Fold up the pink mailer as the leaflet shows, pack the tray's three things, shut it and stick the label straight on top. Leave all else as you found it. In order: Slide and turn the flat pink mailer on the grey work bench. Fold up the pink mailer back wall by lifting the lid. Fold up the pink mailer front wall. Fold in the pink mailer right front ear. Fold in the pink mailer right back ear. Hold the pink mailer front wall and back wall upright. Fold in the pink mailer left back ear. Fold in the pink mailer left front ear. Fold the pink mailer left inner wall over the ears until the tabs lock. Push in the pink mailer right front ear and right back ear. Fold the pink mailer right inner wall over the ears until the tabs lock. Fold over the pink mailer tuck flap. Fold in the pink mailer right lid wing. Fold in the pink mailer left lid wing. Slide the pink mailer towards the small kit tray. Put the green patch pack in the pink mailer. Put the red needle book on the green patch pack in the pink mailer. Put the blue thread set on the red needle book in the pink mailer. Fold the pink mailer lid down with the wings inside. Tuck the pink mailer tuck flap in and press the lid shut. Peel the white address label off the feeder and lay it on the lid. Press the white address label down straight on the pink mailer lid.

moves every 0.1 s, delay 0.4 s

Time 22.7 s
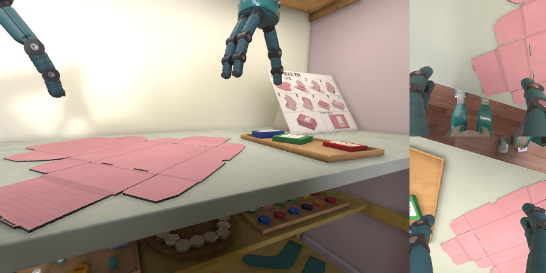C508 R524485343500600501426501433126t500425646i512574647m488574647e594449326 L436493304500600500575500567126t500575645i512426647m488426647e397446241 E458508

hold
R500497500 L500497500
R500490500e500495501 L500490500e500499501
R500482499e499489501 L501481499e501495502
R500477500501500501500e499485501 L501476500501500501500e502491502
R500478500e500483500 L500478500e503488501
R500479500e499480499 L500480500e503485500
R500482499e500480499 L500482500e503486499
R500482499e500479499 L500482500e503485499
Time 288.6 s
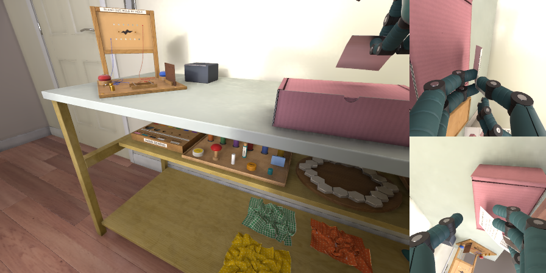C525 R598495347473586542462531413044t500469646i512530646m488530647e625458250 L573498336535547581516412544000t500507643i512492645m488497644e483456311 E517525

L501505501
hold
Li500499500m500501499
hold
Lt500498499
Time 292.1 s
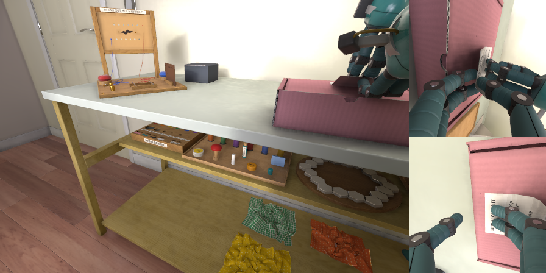C525 R582513361502596529460527412042t500469646i512527646m488530647e604461273 L572513334532551580512414550000t500507643i512492646m488496644e484465311 E517525

L499499497t500502501i500495501m500499500
Ri500509502 L497499494
Ri500509502 L496498490i500496500
Ri500508502 L494498486e500495500
L493498483i500498499e500494500
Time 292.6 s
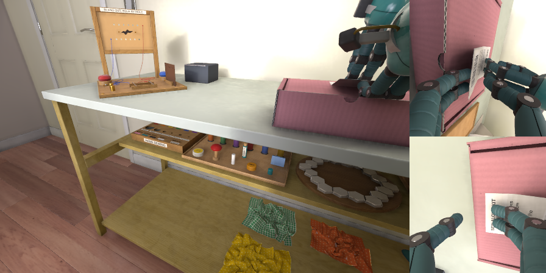C525 R582513361502596529460527412043t500469646i512528646m488530647e604461273 L572512334532551580512414550018t500517645i512484647m488482647e484465311 E517525

Ri500501502 L493499481
Ri500497501 L492499481499500501500i500501498
Ri500494501 L492498480
Ri500492501 L493498482i500502498e503492498
Ri500496501 L497499491i500502500e503491498
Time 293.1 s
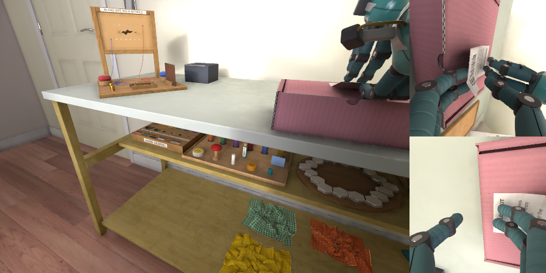C525 R582512361501596528460526412048t500469646i512538647m488530647e604460273 L570511330533551580512414550022t500519646i512479648m488481646e484463311 E517525

Ri500499501
hold
hold
Ri500503501
hold
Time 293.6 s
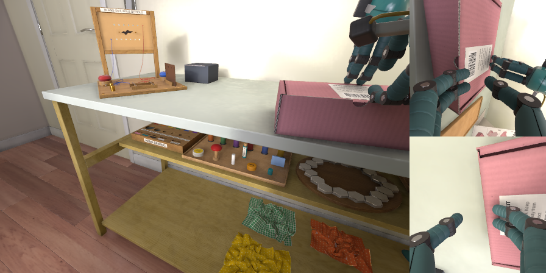C525 R582513361502596528460527412043t500469646i512529647m488530647e604461273 L566510321533551579512414550021t500519646i512481646m488481646e485461311 E517525

Ri500504501 L500501501
L501501502
Ri500504501
Ri500505502 L500501501
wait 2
R501498500i500506502 L484493505499500500500t500509500i500492500m500492500
R500492498500499500500 L468485510t500512500i500488500m500489500
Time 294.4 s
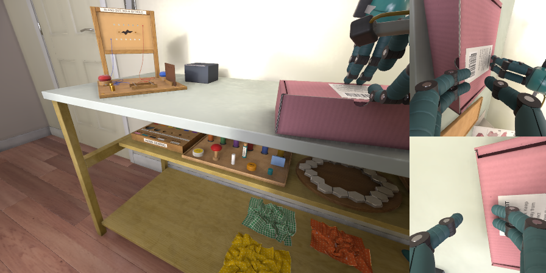C525 R582513361502596529460527412043t500469646i512528646m488530647e604461273 L566511321532552579513415550020t500519646i512482647m488481646e485461311 E517525

R495491493499498500500 L461482513499500500500
R491493488497497500500i500499499 L460483514498500501500t500502500i500498500m500498500e459482514
R489497484495496500500i500497499 L458484516498500501500t500506500i500493500m500493500
R487499481494496499500 L456484519498500501500t500514500i500486500m500486500
R486501480494496499500i500498499 L455486521498500501500t500523500i500477500m500477500
R486501480495497500500 L458486520498500501500t500527500i500473500m500473500e450487502
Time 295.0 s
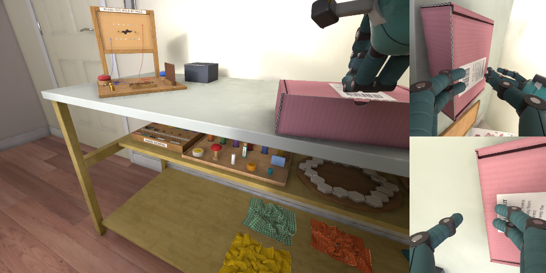C525 R581511359501596528461526412046t500469646i512534648m488530647e604459272 L555505325533552579512415551039t500529646i512472647m488473647e473457316 E517525

R487502479495498500500 L474492512t500526500i500472500m500474500e468490500
R488503479495499499500 Lt500525499i500478500m500478500
R490505482496500499500 Lt500518499i500486500
R492506485497500500500 Lt500509499i500491499m500489499
R494511489498500500500 Lt500503499i500495499
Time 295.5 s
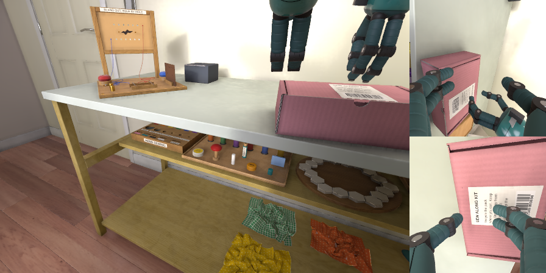C525 R574510349501598519468518407044t500469646i512530647m488530647e606458271 L531497335532556577514417554080t500549646i512452647m488452647e445449320 E517525

R497513495 Lt500501500
R502509506 Lt500501500
R505502516501500500500 L500500500
R506502520
R507502521501500499500
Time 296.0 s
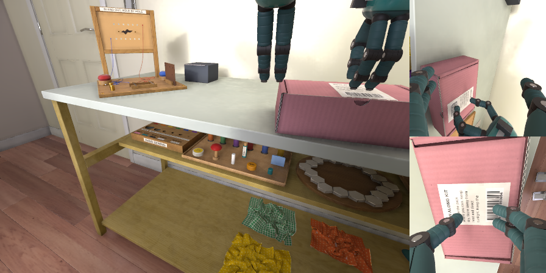C525 R569513340502599513469513406044t500469646i512530647m488530647e608459270 L529496336532556576514417555126t500574645i512427647m488427647e443448320 E517525

R508501521502500499500m500499500
R507501520
R507501520502500499500i500500501
R507500521502500499500
R507500521502500499500
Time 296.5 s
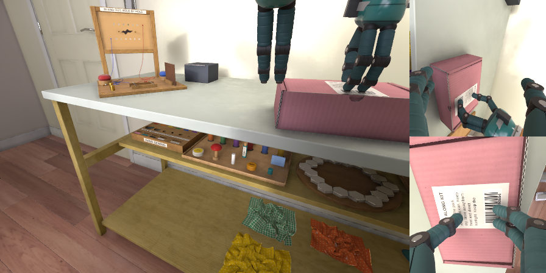C525 R571515347503599513469513406044t500469646i512530646m488531646e604460273 L529496336532556577514417555126t500575645i512426647m488426646e443448320 E517525

R506500519502500499500
R504500512502500500500
R502501505i500499500
hold
hold
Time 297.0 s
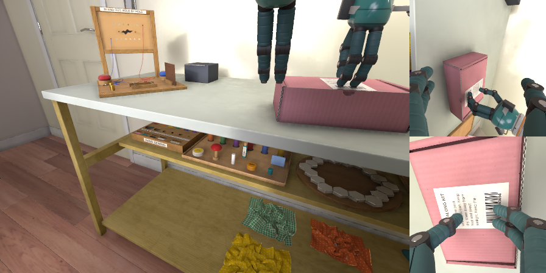C525 R575514357504599515469516406044t500469646i512531647m488530647e596460278 L529496336532556577514417555126t500575645i512426647m488426646e443448320 E517525

L505505500503503506500
L511509499506506513500
L514510498507508516500
Ri500499500 L514510499506508516500
L513509499506508515500
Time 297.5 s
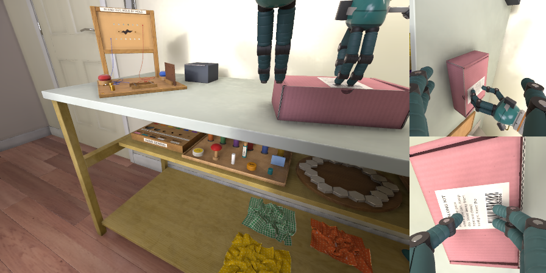C525 R576514361504599517469517407044t500469646i512530647m488530647e594460279 L529496336532556576514417555126t500575645i512426647m488426646e443448320 E517525

L513510498507508515500e524493495
L513510498507507515500e525493494
L513509499506507515500e522498495
L512510499506508516500e520499495
L513510498506508515500e523500493
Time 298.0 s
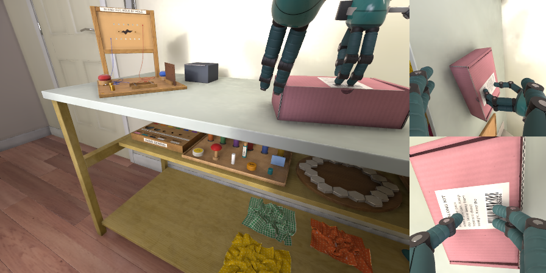C525 R576514360504599517469517407044t500469646i512530647m488530647e594460279 L535501335527555579544420541126t500575645i512426647m488426646e455447319 E517525

Ri500501500m500501500 L513509499507508515500e521498493
L512510499507508515500e521498492
L513510498506507515500
R500499500 L513509498506507515500
R500493501 L513510498506508515500
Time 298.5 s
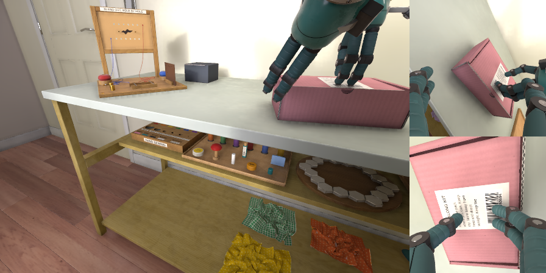C525 R576515360504599517469517407043t500469646i512529647m488529646e594461279 L542506334523552582571433523126t500575645i512426647m488426646e468445316 E517525

R500487503501500499500 L513509499507508515500
R500487508504499498500 L512510498507508515500
R501492513508498498500 L512510498506508515500
R503495517510497497500 L513510498506507515500
R503497519510497496500 L513510499507507515500
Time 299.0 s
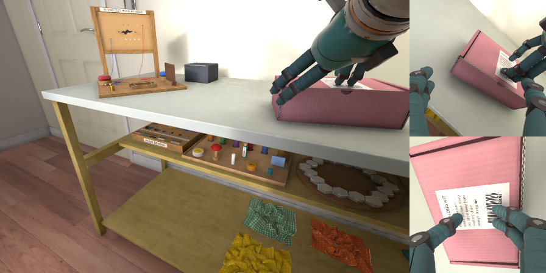C525 R576514361504598517469517407043t500469646i512529646m488530646e594460279 L549512333521548585589455504126t500575645i512426647m488426646e479445311 E517525

R502497520511497496500 L513510500506507514500
R502497520511497497500 L513509501505506512500
R503499519510498497500 L513510503504505509500
R503501517509498497500 L513511506503503506500
R502504514507498498500 L514511509503501502500
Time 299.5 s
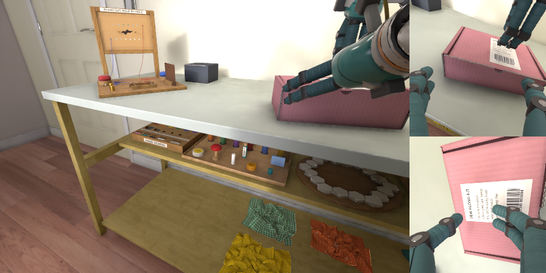C525 R577509368508595531474531409043t500469646i512530646m488530646e594458279 L556518333520543588598484486126t500575645i512426647m488426646e490448306 E517525

R502507510505499498500 L515511511502501500500
R501510506 L514511512501501500500
R501511504 L513510511501500500500
R501507502 L508507506501500499500
R500503500
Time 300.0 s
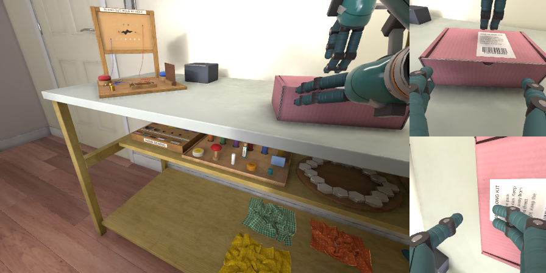C525 R578509379511588547480548415043t500469646i512530646m488530646e593460280 L564523336520539590598500478126t500575645i512426647m488426646e497453301 E517525

hold
Ri500502501
R500502499m500502501
R498503492497500501500i500503501
R496504485494500502500m500503501
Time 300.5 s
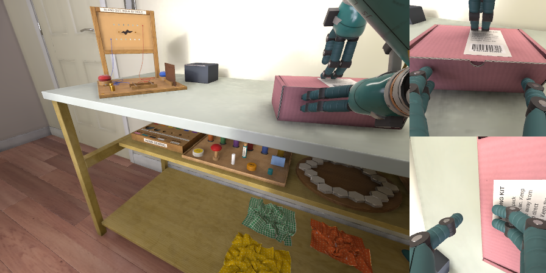C525 R579512381512586549481550416042t500469646i512529646m488529646e592462280 L569527340521537590598500478126t500575645i512425646m488426646e500459299 E517525

R496504481492500502500
R496504480492500502500i500505501m500505501
R495504480492500502500i500506501m500505502
R496504480492500502500m500506502
R496505480492500502500i500507501
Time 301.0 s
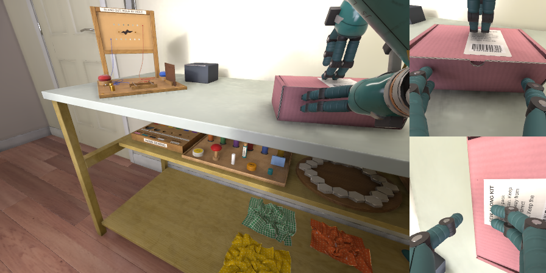C525 R578513376510589544480545413041t500469646i512527646m488527646e593462280 L569527340521537590597500478126t500575645i512425646m488426646e500459299 E517525

R496505480492500501500m500507501 Li500501501
R495505479492500501500i500506501
R496504481493500502500e505497498
R502496491497500501500m500507501e504494498
R507487503501500499500i500505501e501491498
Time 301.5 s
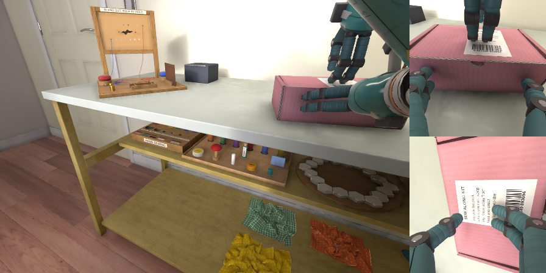C525 R575514365507595530479531407042t500469646i512529646m488528647e597461277 L569527340521537590597500478126t500575645i512425646m488426646e500459299 E517525

R512485514506500498500i500499500m500501500
R516490522510500498500i500497500m500497499
R519495526512500498500i500496499m500496499 Li500501500
R519497527512500497500m500496499
R515500524510500497500
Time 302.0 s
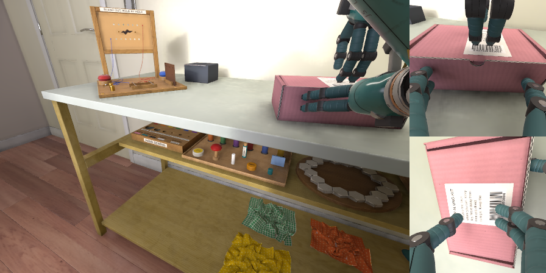C525 R577510363507595529479530407048t500469646i512534647m488535648e599457276 L569527340521537590597500478126t500575645i512426647m488426646e500459299 E517525

R512505519508500498500i500499500
R508511513505500499500
R504514506
R499509495498500500500
R496504486495500501500
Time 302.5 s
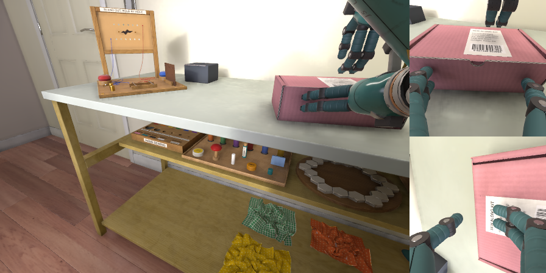C525 R585509376511588546480547414044t500469646i512530646m488530646e598459277 L569527340521537590597500478126t500575645i512426647m488426646e500459299 E517525

R496504481493500502500
R496504480492500502500i500503501m500502501
R496504480492500502500m500503501
R496504481492500502500i500505501
R495504480492500502500m500505501
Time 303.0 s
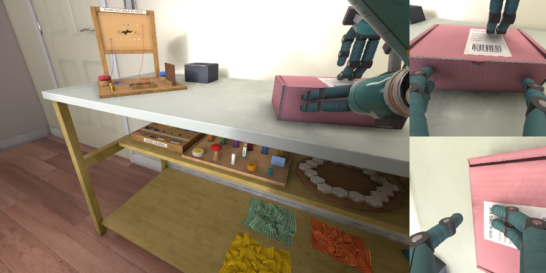C525 R586513374510589544480545413042t500469646i512528646m488528646e598461277 L569527340521537590597500478126t500575645i512426647m488426646e500459299 E517525

R495505480492500502500i500506501
R496505480492500502500
R496505481493500501500i500506501m500506502
R497504488495500501500i500506501
Ri500506502m500506502
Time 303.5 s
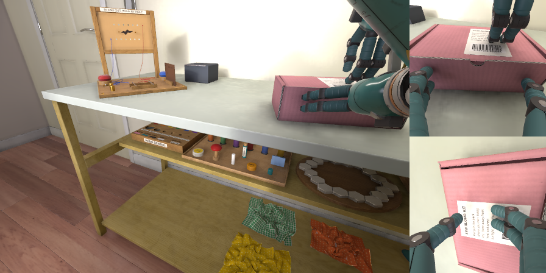C525 R583514364507595532479532408041t500469646i512528646m488528646e602460274 L569527340521537590597500478126t500575645i512426647m488426646e500459299 E517525

Ri500506501
Rm500507501
R500502499t500496500i500509501m500510501 L500499499
R501491499500499502500t500488500i500519500m500521500 L498496490
R505478498501499504500t500480500i500530499m500532498 L494492481
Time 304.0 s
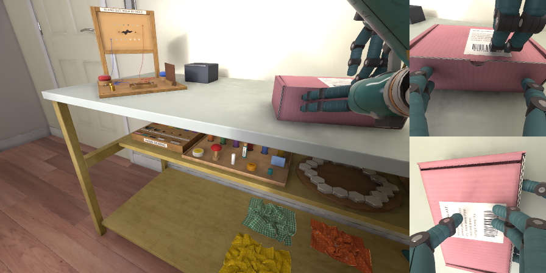C525 R582514358505597524478524405043t500469646i512530647m488529647e603460273 L569527340521537590597500478126t500575645i512426647m488426646e500459299 E517525

R514471495502499507500t500475500i500527498m500528498 L488489480e498484500
R523473490503497510500t500472500i500523499m500523499 L480487484499500501500e492478504
R535477484503497513500t500473500i500519500m500518500 L471485491498500501500
R542479480503496515500t500483499 L464482497497499501500
R545481479504496516500t500492499i500506500 L459481499497499501500
R546481479504496516500t500498499 L458481500497500501500
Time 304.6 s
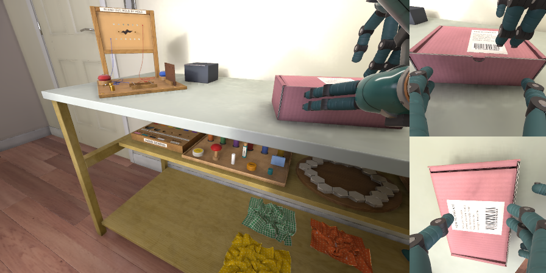C525 R586505356497597525478524405095t500447646i512559646m488560646e610456268 L565523333521538590597500477126t500575645i512426647m488426646e498452300 E517525

R546481478504496516500 L458481500497500501500
R542482480503496515500 L458481500497499501500e466473509
R526489488502498509500 L458481500497499501500e465473506
L461482500497499501500
L476489500
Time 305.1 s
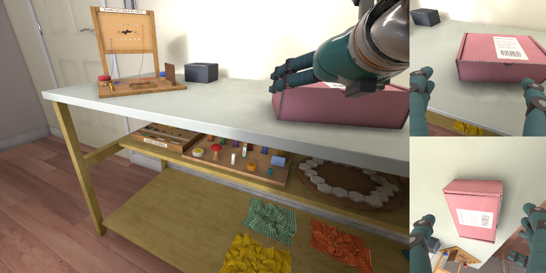C525 R609493345468590531478524405126t500425645i512574646m488574646e623457253 L544513331521543588597500477126t500575645i512426647m488426646e481437308 E517525

L492497500499500500500
R501501500
hold
hold
hold
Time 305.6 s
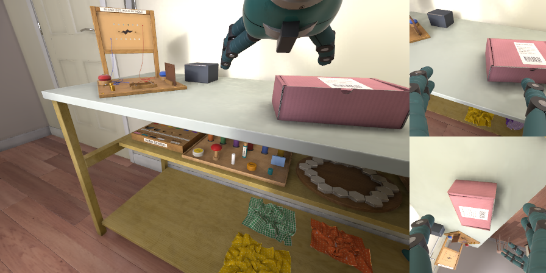C525 R618489341457585532478525406126t500425645i512574646m488574646e624457252 L526505330520547586597500477126t500575645i512426647m488426646e468428310 E517525

hold
hold
hold
hold
hold
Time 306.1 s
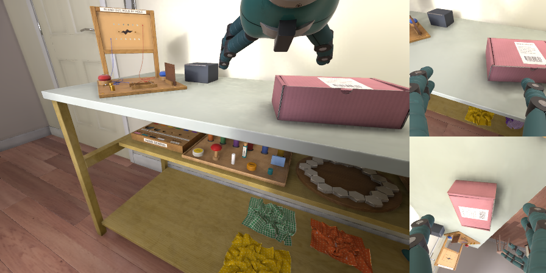C525 R618489341457585532478524406126t500425645i512574646m488574646e624457252 L526505330520547586597500477126t500575645i512426647m488426646e467428310 E517525

hold
hold
hold
hold
hold
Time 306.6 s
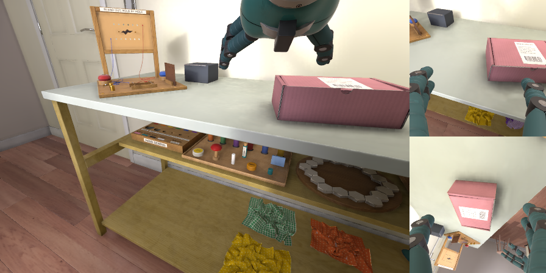C525 R618489341457585532478524406126t500425645i512574646m488574646e624457252 L526505330520547586597500477126t500575645i512426647m488426646e467428310 E517525

done
